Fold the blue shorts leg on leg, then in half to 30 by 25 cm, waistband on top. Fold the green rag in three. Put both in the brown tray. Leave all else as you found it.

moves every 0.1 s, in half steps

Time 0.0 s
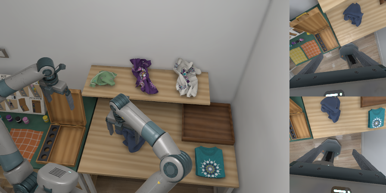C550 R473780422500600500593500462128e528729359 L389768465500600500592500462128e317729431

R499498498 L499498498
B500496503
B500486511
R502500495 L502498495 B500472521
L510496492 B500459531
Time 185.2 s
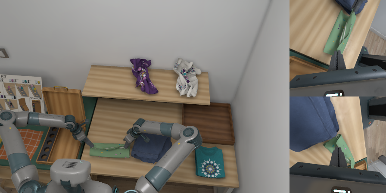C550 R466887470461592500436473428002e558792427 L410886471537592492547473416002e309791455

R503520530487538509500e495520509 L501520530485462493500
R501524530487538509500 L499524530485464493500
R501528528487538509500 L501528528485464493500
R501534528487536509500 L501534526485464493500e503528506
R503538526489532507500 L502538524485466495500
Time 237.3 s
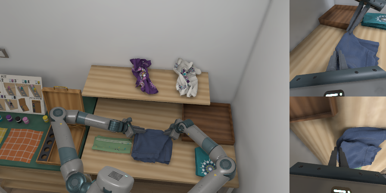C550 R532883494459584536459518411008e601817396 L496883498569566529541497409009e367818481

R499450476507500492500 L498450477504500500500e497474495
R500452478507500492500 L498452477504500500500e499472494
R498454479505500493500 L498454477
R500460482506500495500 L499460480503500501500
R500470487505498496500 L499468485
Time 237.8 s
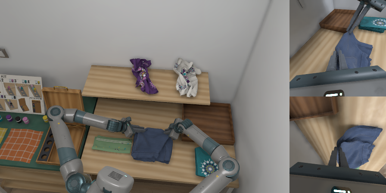C550 R532874490463584540460524412008e603809392 L496874494569566530541499409009e366813480

R502478490 L501478488
R501486493 L498486492
hold
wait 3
L501498497
hold
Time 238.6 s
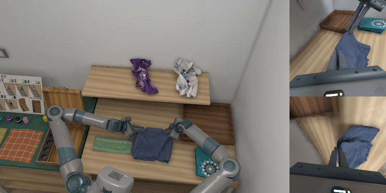C550 R532872489463584540461525411008e603808390 L496872493569566530541499409009e366811479

R503498496 L503498496
hold
hold
R500498496
hold
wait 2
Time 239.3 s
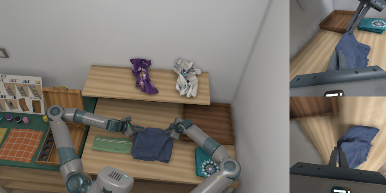C550 R533872489463584540461525411008e603808390 L496872493569566530541499409009e367811479

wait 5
R501486493501500497500 L499488494
R501472488502498495500 L498474487
R500454482504496489500 L499456480502502499500
R502440477505496487500 L500442473
R503432474504494485500e490446485 L502432472
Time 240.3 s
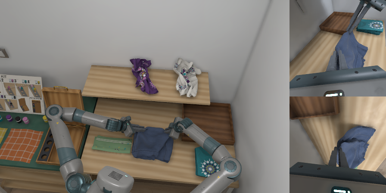C550 R533866487466585541464528411008e603803388 L496866491569565530540500408009e366808478

R505426473504494485500 L502428472
R506426475503494483500 L503428474e505452487
R506426477503494483500 L506428475502500499500e505452487
R508426480502494481500 L508426480e507454488
R514426484502494481500 L514426484501500497500e510456488
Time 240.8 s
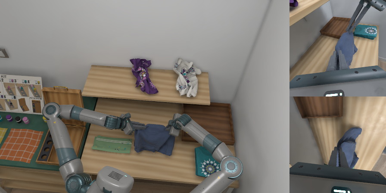C550 R534851482475587541471534410007e601791385 L497851486570564531540500408009e366799475

R522428487502496481500 L522428487501500497500
R532430489502498481500 L531432487501500497500
R541434489500498482500 L541434489501500497500
R549438487500500482500 L548438488501500497500
R555444489498500483500 L553442490503500496500
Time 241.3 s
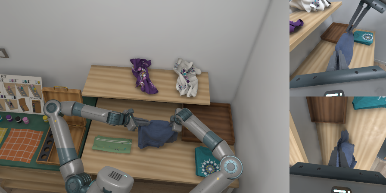C550 R541837480485590541478538410007e598783381 L504837484571563531540500408009e372790474

R559448489498500483500 L556448488503500496500
R564456489500500482500 L561456488503500496500
R568462489500500482500 L565464488e567468505
R573474489500500487500 L570472488501500497500e572472505
R575482490500500491500 L573480489e574476506
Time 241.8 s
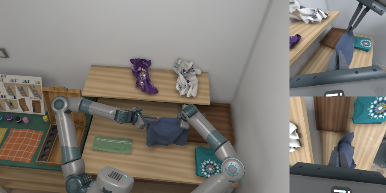C550 R554828478496591541482540410007e598779377 L517829482572561532540500408009e385783475

R575490490 L573488489e577484507
R576492492500500496500 L573492491e578488509
R573494491 L573494494e579490506
R574492493 L573494494e578490504
R574494493 L570494493e577492503
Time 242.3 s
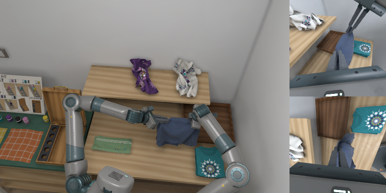C550 R570827477497591541484540410007e603782371 L533827481573561532540500408009e401779476

R574494493 L570494493e576494501
R575494494 L571496494e575498499
R573494495 L571496494e574500497
R573496495 L572496496e576500496
R573496495 L572496496e575502494
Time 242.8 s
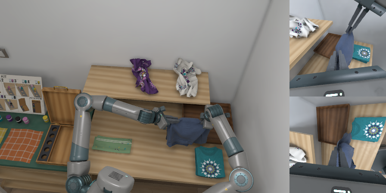C550 R586826476497591541484540410007e606786368 L549827480573561532540500408009e417778476

R575496494 L572496496e575504494
R575496494 L571498494e574506493
R573496495501500497500 L572496496502500499500e573508491
R572496498501500493500 L570498497e573510489
R572498498500500487500 L571500499503500496500e571514490
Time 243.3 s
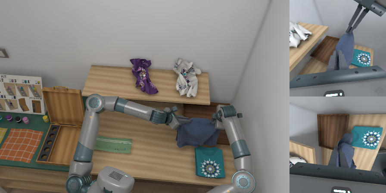C550 R602826475498591541484540410007e609789366 L565826479573561532540500408009e433778473

R573502500500498482500 L571502499502500495500e569518491
R573506500498498479500 L570506502502500495500e569522491
R572508501500498478500 L568508502502500495500e566524490
R565508502499498480500 L562510503502498495500
R556506501500500482500 L553508503
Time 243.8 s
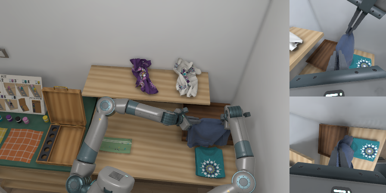C550 R618828476509591541491542409007e609790366 L581828479575558533540500408009e447782471

R543504501499500485500 L539504503503500496500
R529502499501500488500 L528504502
R515500499
R506498499500500496500
hold
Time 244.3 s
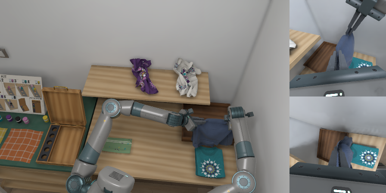C550 R625829476514590541494542409007e610791366 L588829480576556533540500408009e452784470

R497496499 L494496501
hold
hold
hold
hold
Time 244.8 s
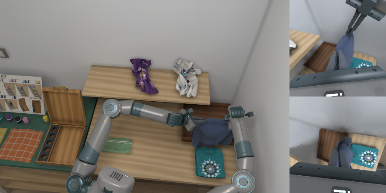C550 R625829476515590541494542409007e609790366 L588829480576556533540500408009e452784470

hold
hold
hold
hold
hold
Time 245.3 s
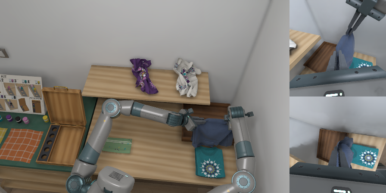C550 R625829476515590541494542409007e609790366 L588829480576556533540500408009e452784470

hold
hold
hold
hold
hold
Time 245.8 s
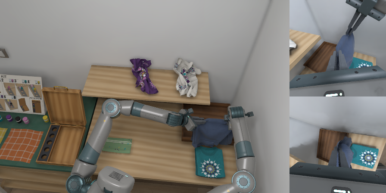C550 R625829476515590541494542409007e609790366 L588829480576556533540500408009e452784470

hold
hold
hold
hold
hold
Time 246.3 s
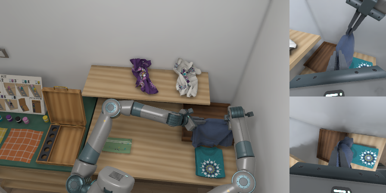C550 R625829476515590541494542409007e609790366 L588829480576556533540500408009e452784470

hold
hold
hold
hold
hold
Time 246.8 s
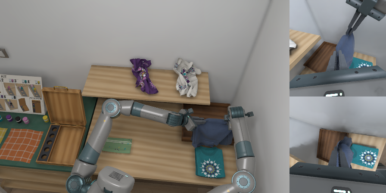C550 R625829476515590541494542409007e609790366 L588829480576556533540500408009e452784470

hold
Le504518509
L496498497e506546522
Le509570531
Le510582533
